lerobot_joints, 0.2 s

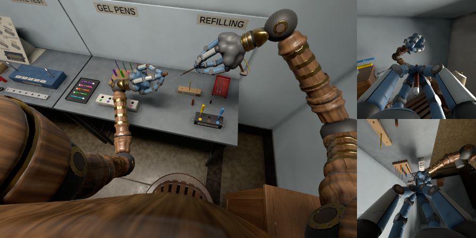R joints 42 62 -66 117 94 -77 -58, 595 34 351, -2 77 -64, -57 52 64, 0, tips 0 -9 179, 9 0 180, 0 11 179, -10 0 180. L joints 34 9 -11 97 125 -101 154, 560 202 292, 1 -89 46, 64 36 68, 6, tips 0 13 178, 13 0 178, 0 -13 179, -13 0 178. Torso joints 366. Camera 100 14 772, 47 11 -87, 22 -98 0
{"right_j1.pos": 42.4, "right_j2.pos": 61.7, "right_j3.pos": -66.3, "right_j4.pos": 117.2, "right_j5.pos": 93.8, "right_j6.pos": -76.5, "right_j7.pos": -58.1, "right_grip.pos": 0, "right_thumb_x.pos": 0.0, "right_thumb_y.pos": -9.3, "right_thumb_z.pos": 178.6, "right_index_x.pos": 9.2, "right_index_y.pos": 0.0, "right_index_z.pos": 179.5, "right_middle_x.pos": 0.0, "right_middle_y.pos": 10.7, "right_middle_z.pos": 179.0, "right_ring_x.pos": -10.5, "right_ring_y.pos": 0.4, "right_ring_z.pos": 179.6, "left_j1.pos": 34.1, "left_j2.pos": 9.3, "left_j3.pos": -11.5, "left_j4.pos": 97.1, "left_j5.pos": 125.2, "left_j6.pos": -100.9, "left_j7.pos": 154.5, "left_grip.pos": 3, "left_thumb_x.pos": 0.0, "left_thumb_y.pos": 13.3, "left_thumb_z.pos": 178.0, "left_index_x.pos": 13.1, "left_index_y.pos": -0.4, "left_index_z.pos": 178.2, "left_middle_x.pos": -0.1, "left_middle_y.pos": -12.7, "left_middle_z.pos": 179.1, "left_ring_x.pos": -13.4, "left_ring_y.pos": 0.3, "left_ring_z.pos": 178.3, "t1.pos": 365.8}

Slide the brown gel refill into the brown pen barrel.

{"right_j1.pos": 44.0, "right_j2.pos": 55.6, "right_j3.pos": -64.9, "right_j4.pos": 120.9, "right_j5.pos": 95.4, "right_j6.pos": -72.1, "right_j7.pos": -57.0, "right_grip.pos": 0, "right_thumb_x.pos": 0.0, "right_thumb_y.pos": -2.4, "right_thumb_z.pos": 174.6, "right_index_x.pos": -3.5, "right_index_y.pos": 0.0, "right_index_z.pos": 172.4, "right_middle_x.pos": 0.0, "right_middle_y.pos": -0.4, "right_middle_z.pos": 172.9, "right_ring_x.pos": 2.4, "right_ring_y.pos": 0.3, "right_ring_z.pos": 172.5, "left_j1.pos": 34.1, "left_j2.pos": 9.3, "left_j3.pos": -11.5, "left_j4.pos": 97.1, "left_j5.pos": 125.2, "left_j6.pos": -100.9, "left_j7.pos": 154.5, "left_grip.pos": 0, "left_thumb_x.pos": -1.0, "left_thumb_y.pos": 6.1, "left_thumb_z.pos": 174.1, "left_index_x.pos": 3.3, "left_index_y.pos": 0.0, "left_index_z.pos": 172.5, "left_middle_x.pos": -1.0, "left_middle_y.pos": -2.4, "left_middle_z.pos": 173.6, "left_ring_x.pos": -1.6, "left_ring_y.pos": 0.4, "left_ring_z.pos": 171.5, "t1.pos": 365.0}
